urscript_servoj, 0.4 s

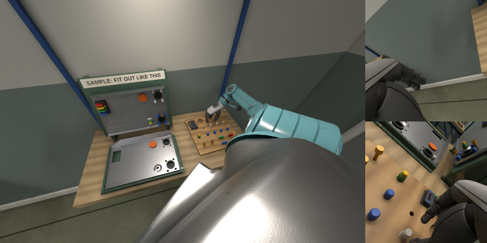R joints -2 57 20 55 93 -84 -95, 299 -602 67, 0 0 -100, 64 77 0, 16, tips 15 25 124, 15 69 125, 6 43 74. L joints 11 65 -5 144 49 -88 49, 362 302 255, 0 0 -100, -100 0 0, 96, tips 15 12 123, 21 -106 124, 4 -106 125. Torso joints 435. Base. Head -50 46. Camera 84 -61 633, 45 -53 -72, -76 -65 0
servoj([-0.0418, 0.9978, 0.3479, 0.9577, 1.6245, -1.4581, -1.6639]) # right
rq_move(212) # right
set_thumb([0.015, 0.025, 0.124]) # right
set_index([0.015, 0.069, 0.125]) # right
set_middle([0.006, 0.043, 0.074]) # right
servoj([0.1889, 1.1412, -0.0883, 2.5124, 0.8517, -1.5419, 0.8586]) # left
rq_move(0) # left
set_thumb([0.015, 0.012, 0.123]) # left
set_index([0.021, -0.106, 0.124]) # left
set_middle([0.004, -0.106, 0.125]) # left
set_torso([0.435])
set_base([0.000, 0.000, 0.0000])
set_head([-0.8692, 0.8036])

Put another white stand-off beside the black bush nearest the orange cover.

servoj([-0.0486, 0.9691, 0.3401, 0.9413, 1.6116, -1.4342, -1.6942]) # right
rq_move(226) # right
set_thumb([0.015, 0.029, 0.124]) # right
set_index([0.015, 0.064, 0.125]) # right
set_base([0.000, 0.000, 0.0004])
